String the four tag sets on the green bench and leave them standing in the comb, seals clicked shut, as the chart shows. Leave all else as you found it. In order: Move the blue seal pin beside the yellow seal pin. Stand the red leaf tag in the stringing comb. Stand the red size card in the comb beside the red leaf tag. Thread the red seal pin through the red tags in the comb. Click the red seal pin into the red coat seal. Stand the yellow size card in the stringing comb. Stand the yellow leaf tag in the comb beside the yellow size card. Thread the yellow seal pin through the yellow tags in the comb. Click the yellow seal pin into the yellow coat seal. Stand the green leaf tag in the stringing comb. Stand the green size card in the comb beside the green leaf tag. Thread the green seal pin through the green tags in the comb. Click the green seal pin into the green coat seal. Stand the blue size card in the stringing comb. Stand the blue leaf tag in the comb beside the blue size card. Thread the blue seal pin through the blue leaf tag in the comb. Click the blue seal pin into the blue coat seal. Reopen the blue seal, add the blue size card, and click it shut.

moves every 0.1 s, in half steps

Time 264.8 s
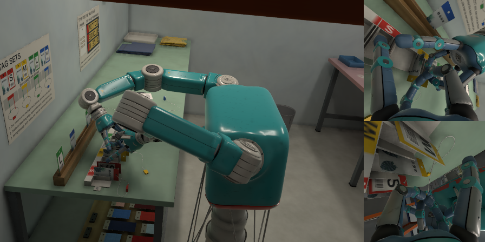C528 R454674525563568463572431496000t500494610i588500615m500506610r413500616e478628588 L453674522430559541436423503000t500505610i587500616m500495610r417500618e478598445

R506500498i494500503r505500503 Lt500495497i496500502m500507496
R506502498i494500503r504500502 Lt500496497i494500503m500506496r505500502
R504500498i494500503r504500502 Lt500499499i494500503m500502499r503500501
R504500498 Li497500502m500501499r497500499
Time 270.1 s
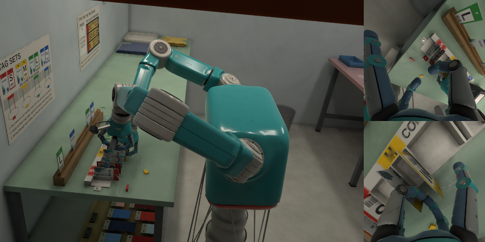C528 R457690531483598504598518496000t500495610i575500622m500506610r424500622e483602589 L456652482480596518402479505024t500518611i597500608m500481612r405500610e496581410

R500498496
R500498494
R501498493
R503498492
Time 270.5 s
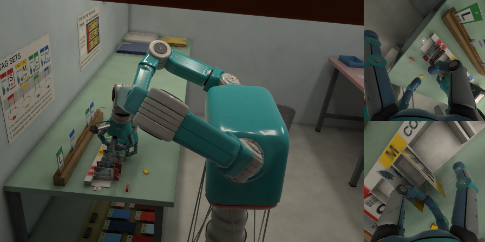C528 R457690530483598504598518496000t500495610i575500622m500506610r424500622e483603588 L456652482480596518402479505024t500518611i597500608m500481612r405500610e496581410

R502496499
hold
hold
R502498499
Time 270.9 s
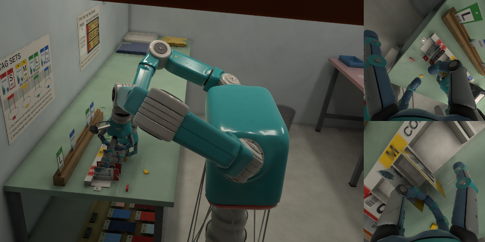C528 R457690530482598504598518496000t500495610i575500622m500506610r424500622e483603588 L456652482480596518402479505024t500518611i597500608m500481612r405500610e496581410

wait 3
R503498501
hold
R503496501
hold
hold
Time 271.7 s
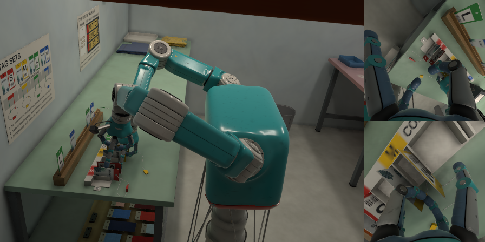C528 R457690530482598504598518496000t500495610i575500622m500506610r424500622e483603589 L456652482480596518402479505024t500518611i597500608m500481612r405500610e496581410

R502496499
hold
R502498499
R502500499
hold
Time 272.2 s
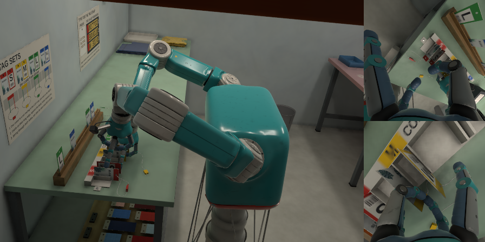C528 R457690530482598504598518496000t500495610i575500622m500506610r424500622e483603588 L456652482480596518402479505024t500518611i597500608m500481612r405500610e496581410

R500500500
hold
hold
R500496500
